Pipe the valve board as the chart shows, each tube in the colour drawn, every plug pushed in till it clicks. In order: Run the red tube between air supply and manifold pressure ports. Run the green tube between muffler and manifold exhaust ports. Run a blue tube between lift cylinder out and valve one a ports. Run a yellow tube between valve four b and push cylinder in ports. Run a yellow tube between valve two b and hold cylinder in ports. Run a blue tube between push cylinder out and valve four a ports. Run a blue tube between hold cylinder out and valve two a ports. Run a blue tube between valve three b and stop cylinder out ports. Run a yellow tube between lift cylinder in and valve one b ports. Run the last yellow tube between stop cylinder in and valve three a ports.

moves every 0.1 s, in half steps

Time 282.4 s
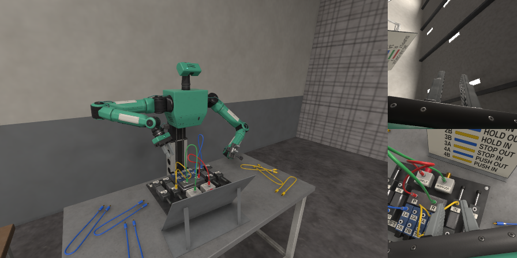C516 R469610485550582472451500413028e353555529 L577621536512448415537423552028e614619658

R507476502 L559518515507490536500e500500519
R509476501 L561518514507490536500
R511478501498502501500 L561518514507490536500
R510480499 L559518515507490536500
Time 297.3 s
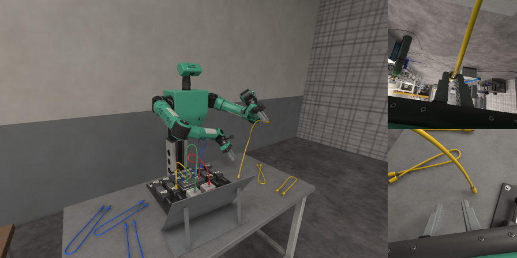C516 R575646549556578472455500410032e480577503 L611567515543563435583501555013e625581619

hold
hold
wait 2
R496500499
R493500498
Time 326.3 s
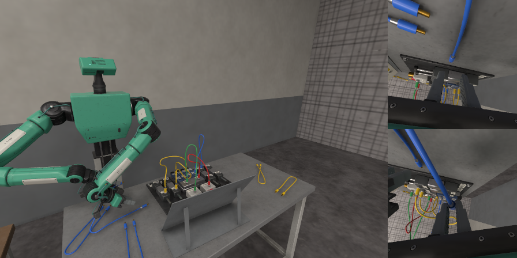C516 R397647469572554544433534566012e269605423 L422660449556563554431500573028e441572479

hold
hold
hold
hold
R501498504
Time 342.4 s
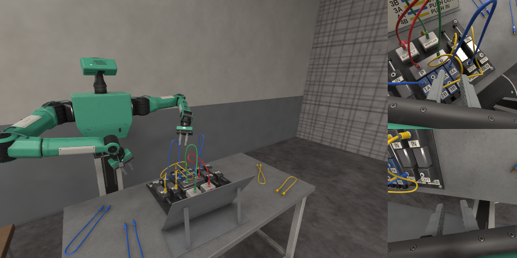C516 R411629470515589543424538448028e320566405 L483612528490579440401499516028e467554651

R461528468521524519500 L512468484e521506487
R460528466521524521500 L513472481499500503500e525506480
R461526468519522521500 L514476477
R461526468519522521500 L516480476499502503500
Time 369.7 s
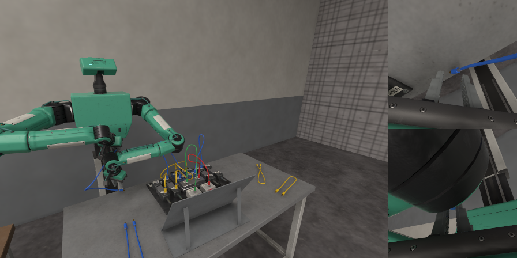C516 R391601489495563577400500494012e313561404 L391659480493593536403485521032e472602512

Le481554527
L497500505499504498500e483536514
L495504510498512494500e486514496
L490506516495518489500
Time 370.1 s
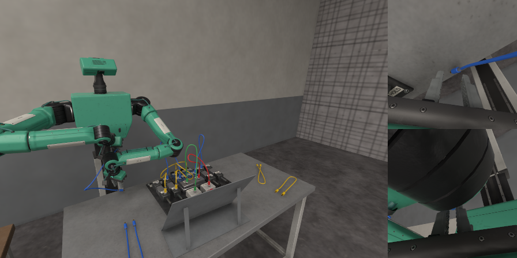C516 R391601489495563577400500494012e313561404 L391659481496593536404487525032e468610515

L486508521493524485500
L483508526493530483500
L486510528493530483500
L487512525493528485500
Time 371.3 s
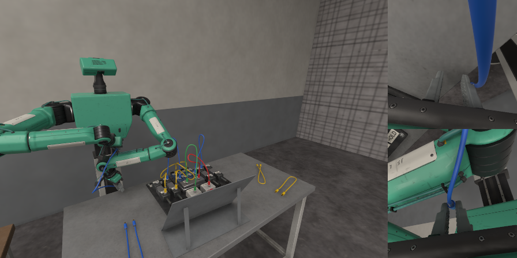C516 R392601489495563578400500493012e313561404 L389673491524594524417507555032e462605505

R499498503
hold
hold
hold
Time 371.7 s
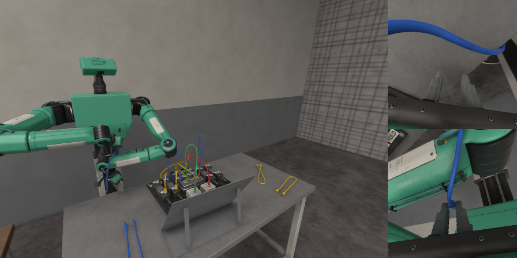C516 R391601489495563578400500493012e313561404 L389673491524594525417507555032e462605505

hold
hold
hold
hold
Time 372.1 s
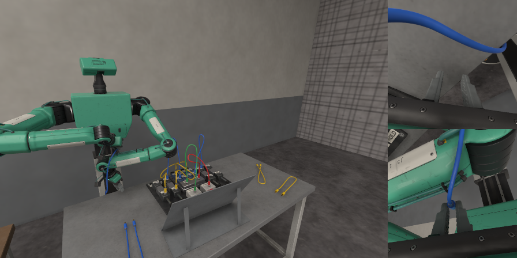C516 R391601489495563578400500493012e313561404 L389673491524594525417507555032e462606505

hold
hold
hold
hold
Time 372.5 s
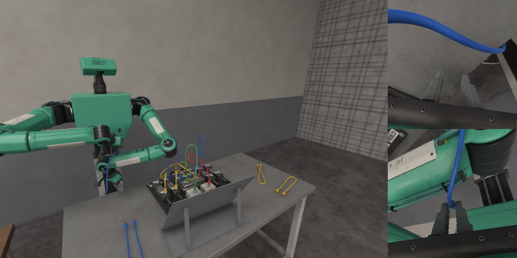C516 R391601489495563578400500493012e313561404 L389673491524594525417507555032e462606505

hold
hold
hold
hold
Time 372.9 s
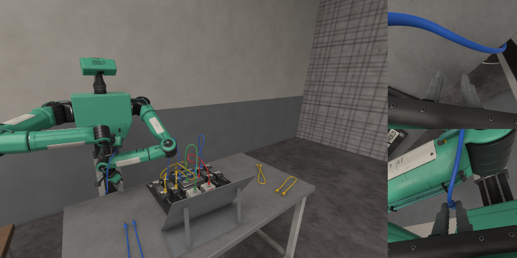C516 R391601489495563578400500493012e313561404 L389673491524594525417507555032e462606505

hold
hold
hold
hold
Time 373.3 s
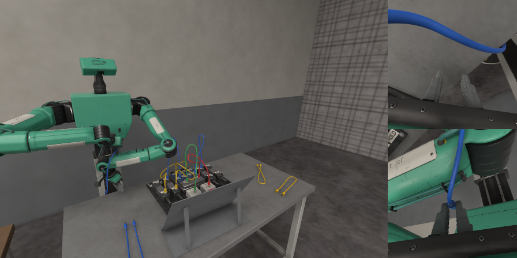C516 R391601489495563578400500493012e313561404 L389673491524594525417507555032e462606505

hold
hold
hold
hold
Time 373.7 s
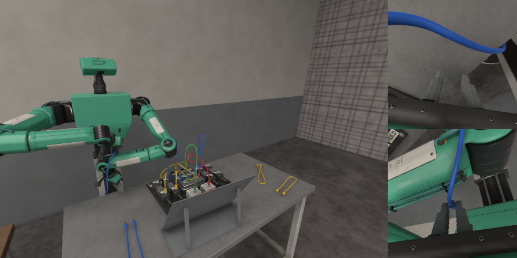C516 R391601489495563578400500493012e313561404 L389673491524594525417507555032e462606505

hold
hold
hold
R501482489
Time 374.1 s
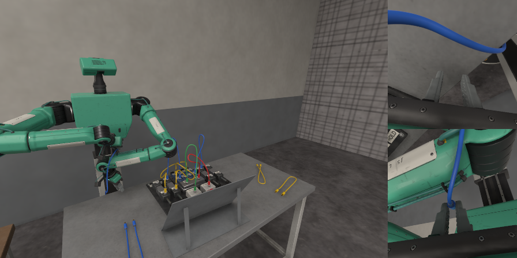C516 R391601489495563578400500493012e313561404 L389673491524594525417507555032e462606505

R503466476e489478497
R507458469
R506454467
R506452467
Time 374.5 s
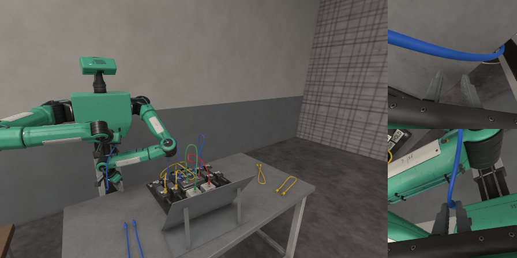C516 R393593482495563578400500493012e310557403 L389673491524594525417507555032e462605505

R506450467
R509448468
R509446470
R508448472e503472501
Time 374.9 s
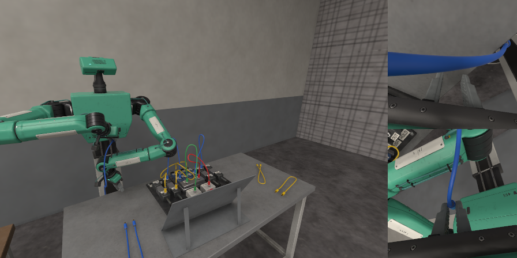C516 R394582475495563578400501493012e309552403 L389673491524594525417507555032e462605505

R508448472
R508446472
R509446474
R506454479
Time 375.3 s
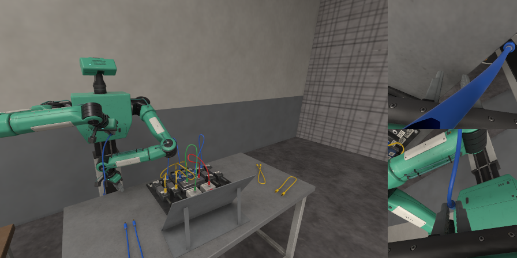C516 R396570468495563578400500493012e309547403 L389673491524594525417507555032e462605505

R505462484
R504476492
R502492499
hold
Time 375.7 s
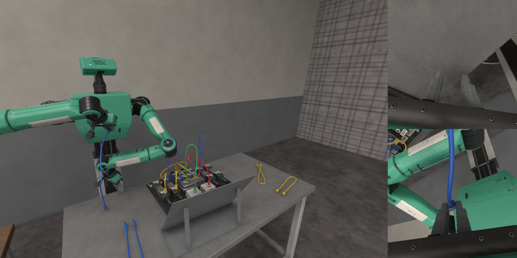C516 R397565465495563578400500493012e310545404 L389673491524594525417507555032e462605505

hold
hold
hold
R500500506
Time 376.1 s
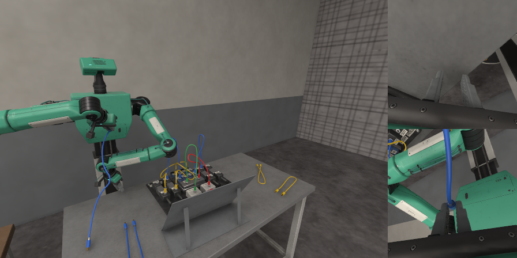C516 R397565465495563578400500493012e310545404 L389673491524594525417507555032e462605505

R500500508
hold
R501498504
hold
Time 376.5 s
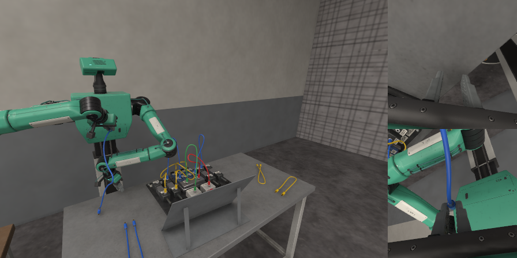C516 R397566466495563578400500493012e310545404 L389673491524594525417507555032e462605505

hold
hold
hold
hold
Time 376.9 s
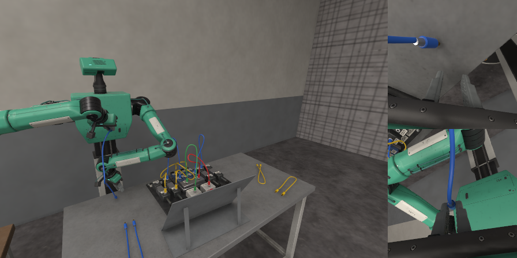C516 R397566466495563578400500493012e310545404 L389673491524594525417507555032e462605505

hold
hold
hold
hold
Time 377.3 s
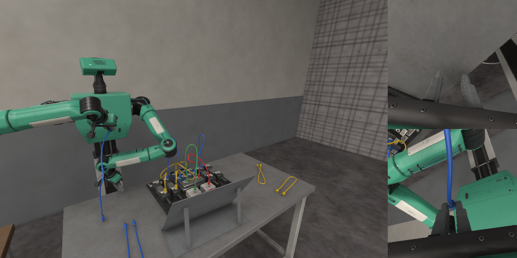C516 R397566466495563578400500493012e310545404 L389673491524594525417507555032e462605505

hold
hold
hold
hold
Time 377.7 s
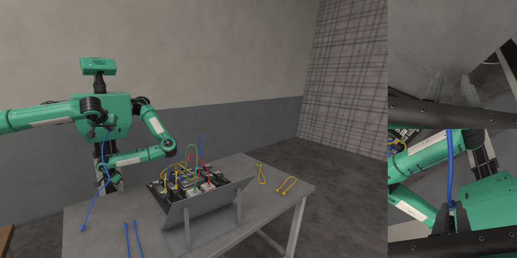C516 R397566466495563578400500493012e310545404 L389673491524594525417507555032e462605505

hold
hold
hold
hold
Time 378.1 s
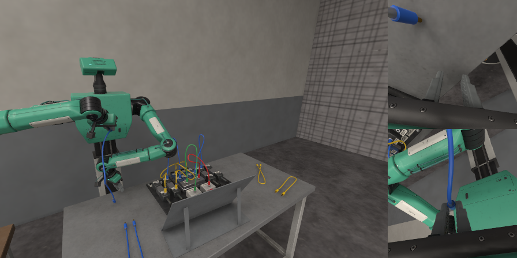C516 R397566466495563578400500493012e310545404 L389673491524594525417507555032e462605505

hold
hold
hold
hold
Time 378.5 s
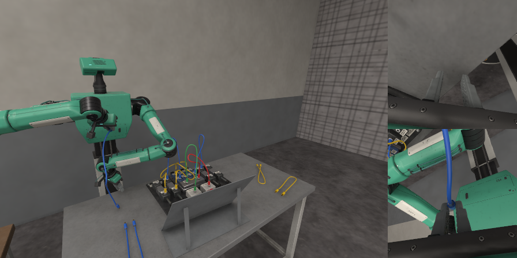C516 R397566466495563578400500493012e310545404 L389673491524594525417507555032e462605505

hold
hold
hold
hold
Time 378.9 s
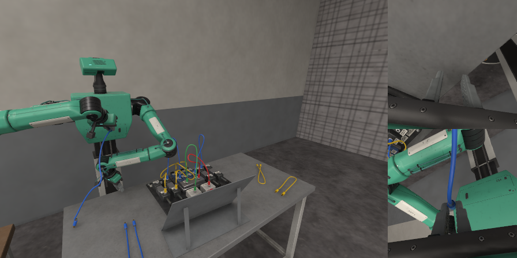C516 R397566466495563578400500493012e310545404 L389673491524594525417507555032e462605505

hold
hold
hold
hold
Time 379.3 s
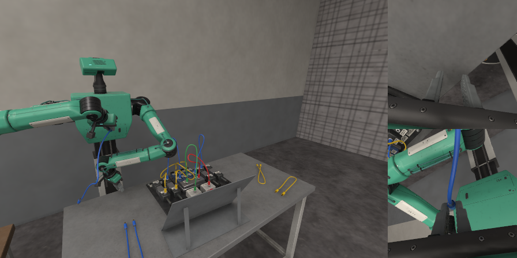C516 R397566466495563578400500493012e310545404 L389673491524594525417507555032e462605505

hold
hold
hold
hold
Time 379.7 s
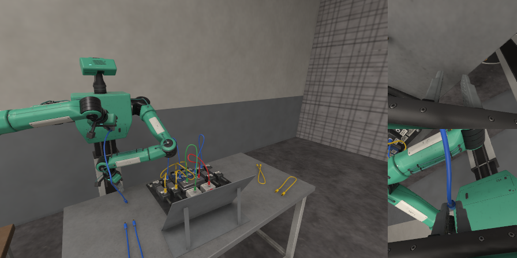C516 R397566466495563578400500493012e310545404 L389673491524594525417507555032e462605505

hold
hold
hold
hold
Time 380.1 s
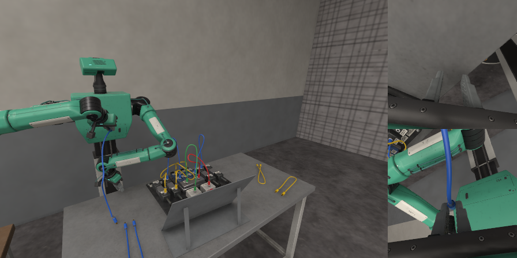C516 R397566466495563578400500493012e310545404 L389673491524594525417507555032e462605505

hold
hold
hold
hold
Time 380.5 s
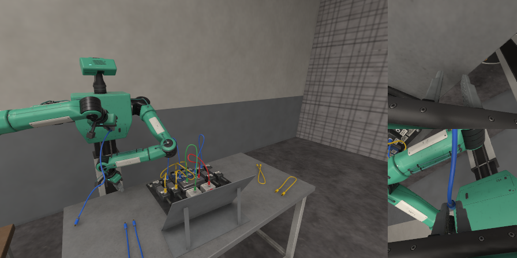C516 R397566466495563578400500493012e310545404 L389673491524594525417507555032e462605505

hold
hold
hold
hold
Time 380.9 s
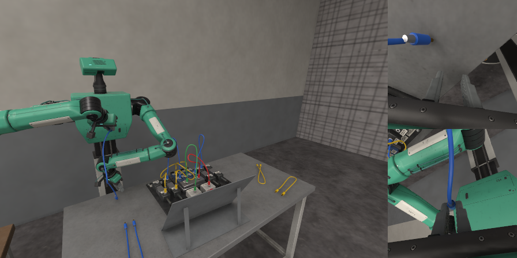C516 R397566466495563578400500493012e310545404 L389673491524594525417507555032e462605505

hold
hold
hold
hold
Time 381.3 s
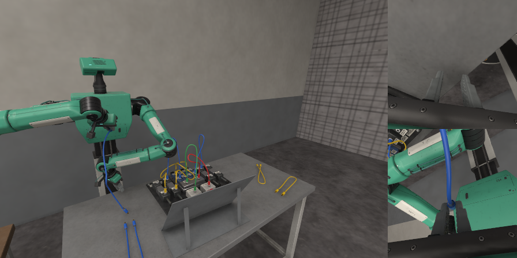C516 R397566466495563578400500493012e310545404 L389673491524594525417507555032e462605505

hold
hold
hold
hold
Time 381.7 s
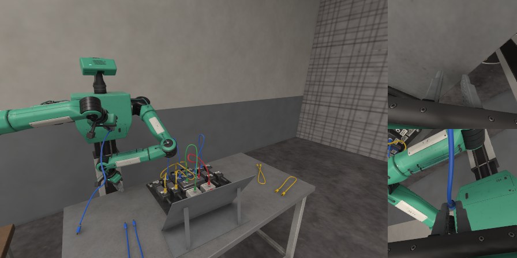C516 R397566466495563578400500493012e310545404 L389673491524594525417507555032e462605505

hold
hold
hold
hold
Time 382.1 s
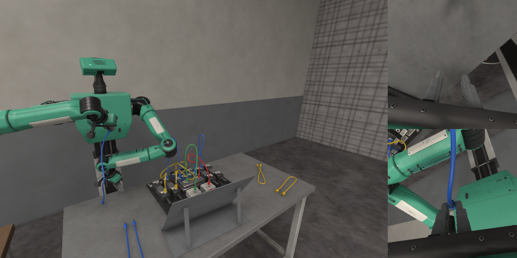C516 R397566466495563578400500493012e310545404 L389673491524594525417507555032e462605505

hold
hold
R499516503e500502500
R499536503
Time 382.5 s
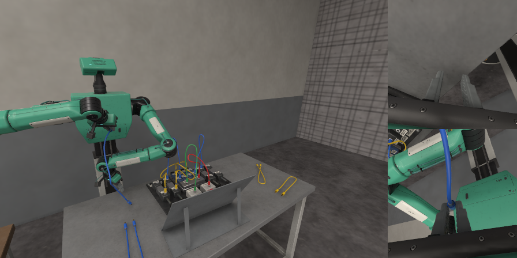C516 R397567466495563578400500493012e310545404 L389673491524594525417507555032e462605505

R501550502
R501556502
R499548504
R499534504
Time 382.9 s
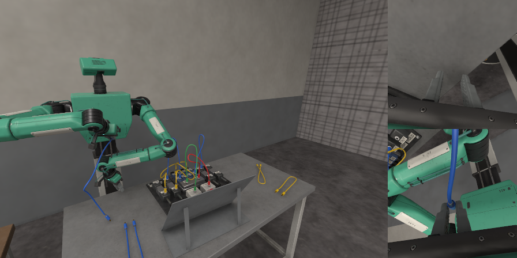C516 R397578466495563578400500493012e310551403 L389673491524594525417507555032e462605505

R499518504
hold
hold
hold
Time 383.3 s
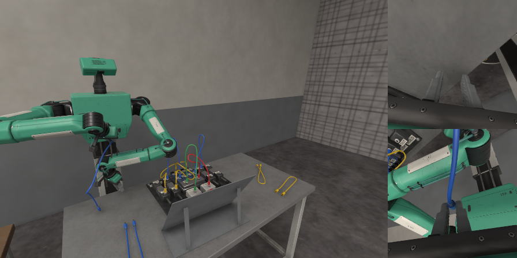C516 R397581466495563578400500493012e310552403 L389673491524594525417507555032e462605505

hold
hold
R501498502
hold
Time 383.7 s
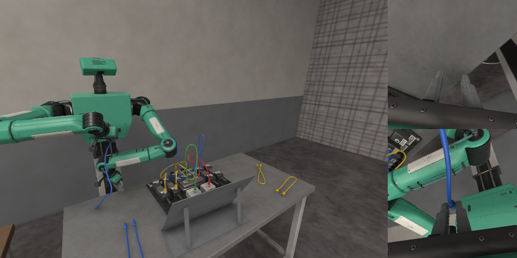C516 R397581466495563578400500493012e310552403 L389673491524594525417507555032e462605505

hold
R499498503
hold
hold
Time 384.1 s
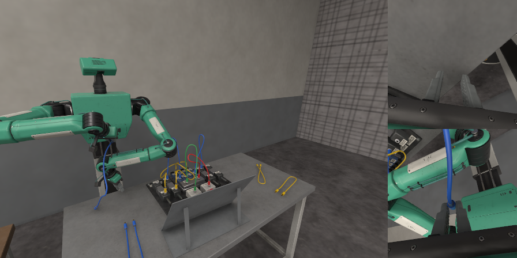C516 R397581466495563578400500493012e310552403 L389673491524594525417507555032e462605505

hold
hold
hold
hold
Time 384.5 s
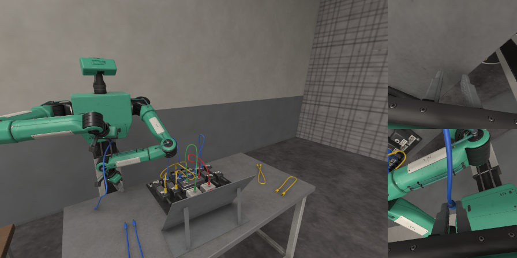C516 R397581466495563578400500493012e310552403 L389673491524594525417507555032e462605505

hold
hold
hold
hold
hold
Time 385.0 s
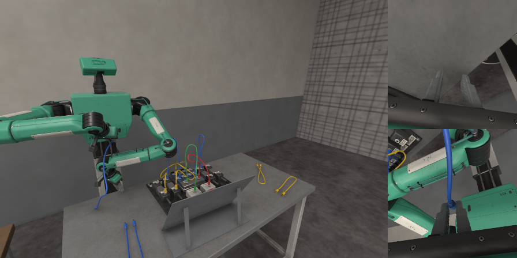C516 R397581466495563578400500493012e310552403 L389673491524594525417507555032e462605505

hold
hold
hold
hold
L501478502
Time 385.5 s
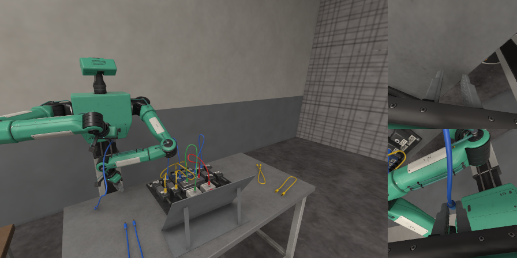C516 R397581466495563578400500493012e310552403 L389673491524594525417507555032e462605505

L501456502e509464481
L497436499494496502500e514442472
L492428496489490504500e517448482
L489440493483484507500
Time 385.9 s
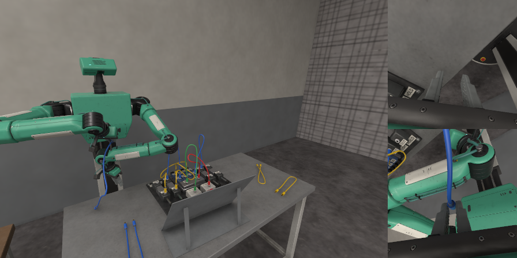C516 R397581466495563578400500493012e310552403 L388660490522595521415508552032e464596501

L486458490478478509500
R501498504 L486466488474476510500
L485468486474476512500
L485470486474478512500
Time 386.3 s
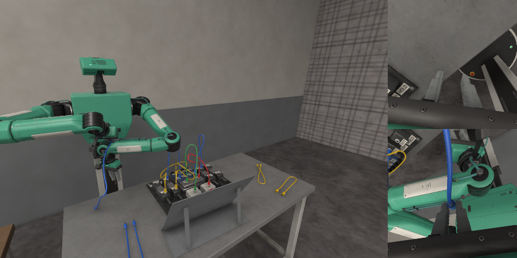C516 R397581466495563578400500493012e310552403 L385652487512599507407509535032e468595503

L485468486474478510500
L484468484473478513500
L486472481473478513500
L490476480474478512500
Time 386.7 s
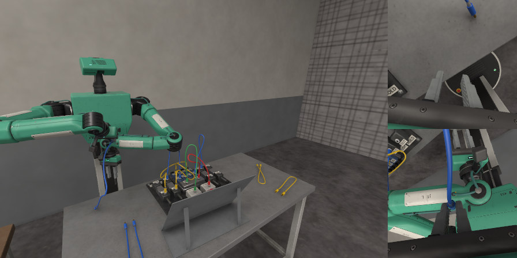C516 R397581466495563578400500493012e310552403 L382646483504599488402506518032e470596506

L488476476475478514500
L489480472473478515500
L491482471473478515500e509508514
L493482471475478514500
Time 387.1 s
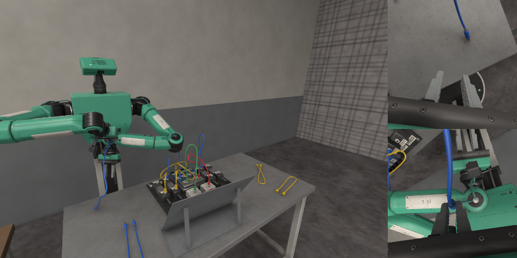C516 R397581466495563578400500493012e310552403 L380642477498595470400498500032e471598509

L491480471476478516500
L491480471474478517500
L492484469475480514500
L494498466479482513500e495534523
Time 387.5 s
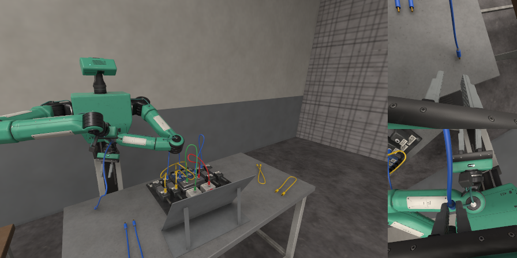C516 R397581466495563578400500493012e310552403 L378638470494588452402485486032e471602512

L493514464482486510500e493538525
L495526470489492505500
L495528476
L496518489
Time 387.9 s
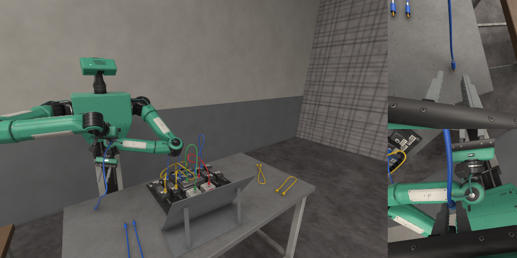C516 R397581466495563578400500493012e310552403 L377643463493583445404479481032e469609515

hold
hold
hold
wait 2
L500500500
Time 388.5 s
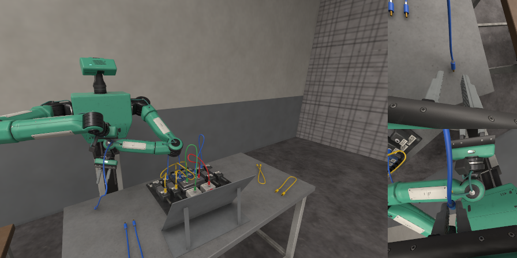C516 R397581466495563578400500493012e310552403 L377644462493583445404479481032e469609515

L501506497506500505500
L500510494513500507500
L499516490518498511500
L498522486521498514500
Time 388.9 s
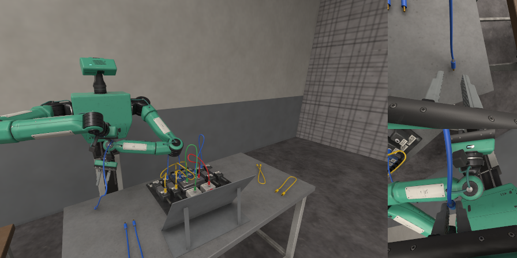C516 R397581466495563578400500493012e310552403 L377646461489587452405476478032e470609516

L497528484526498517500e505498503
L498528482529498518500
L498526480529498518500
L497526482529498518500
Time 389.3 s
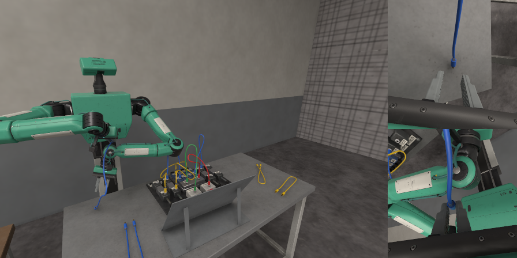C516 R397581466495563578400500493012e310552403 L377653456478593470409469471032e470609516

L497524484526498517500
L498520486523498514500
L499516490518500511500
L498510494511500509500
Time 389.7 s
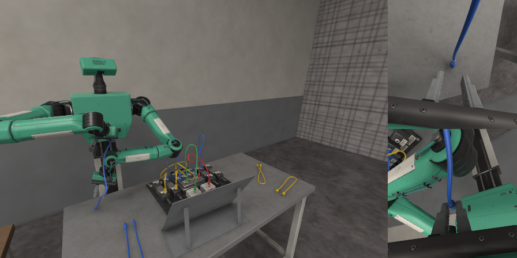C516 R397581466495563578400500493012e310552403 L376657453468594486413466464032e468611515

L499504498
hold
L501498502500500500500
hold
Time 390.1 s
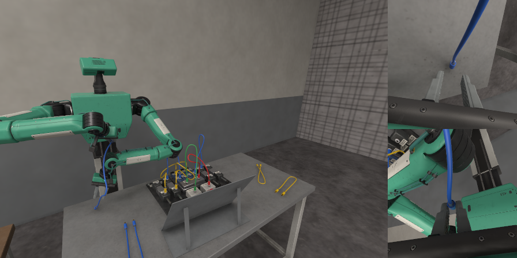C516 R397581466495563578400500493012e310552403 L376658452466593488414464463032e467611515

hold
L494512502502502499500
L489526499
L487534498
